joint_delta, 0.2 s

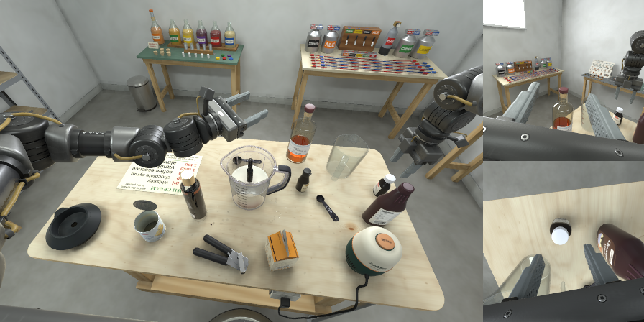R joints 96 40 -117 58 -72 17 14, 612 -475 164, 0 2 -100, -100 -8 -1, 58. L joints 78 36 -101 113 22 -26 -119, 614 14 369, 66 -75 2, -74 -65 -19, 68. Torso joints 919. Base. Head 5 49. Camera 129 6 692, 66 6 -75, 9 -100 0

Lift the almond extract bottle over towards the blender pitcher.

R484488506470494494548500 L500500500502501499499500 B500500500
